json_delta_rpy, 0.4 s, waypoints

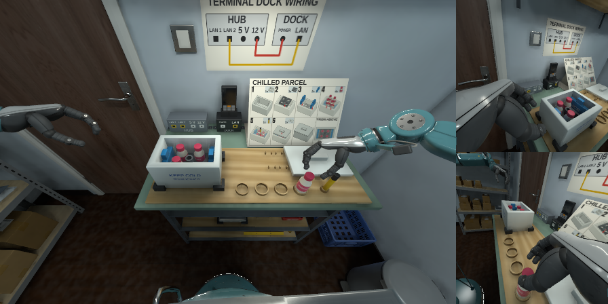R 411 -290 141, -33 37 -87, 74 67 1, 37, tips 15 21 125, 21 72 125, 4 73 125. L 476 359 254, -13 -69 -71, -98 19 0, 39, tips 15 -20 124, 21 -74 125, 4 -74 125. Base. Head -3 47. Camera 144 -4 523, 68 -4 -73, -5 -100 0

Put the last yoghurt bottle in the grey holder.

{"right": {"position": {"x": 3.6, "y": 1.7, "z": -33.9}, "rotation": {"roll": -0.6, "pitch": 0.2, "yaw": -0.4}, "grip": 0.42, "thumb": {"thumb_x": 0.0, "thumb_y": -2.0, "thumb_z": 0.0}, "index": {"index_x": 0.0, "index_y": 2.0, "index_z": 0.0}, "middle": {"middle_x": 0.0, "middle_y": 2.0, "middle_z": 0.0}}, "left": {"position": {"x": -0.1, "y": -0.1, "z": 0.1}, "thumb": {"thumb_x": 0.1, "thumb_y": 0.2, "thumb_z": 0.0}, "index": {"index_x": -0.1, "index_y": 0.1, "index_z": 0.0}, "middle": {"middle_x": 0.1, "middle_y": 0.3, "middle_z": -0.1}}, "base": {"forward": -0.3, "left": 0.1, "turn_left": 0.0}, "head": {"pan": -0.1, "tilt": 0.0}}
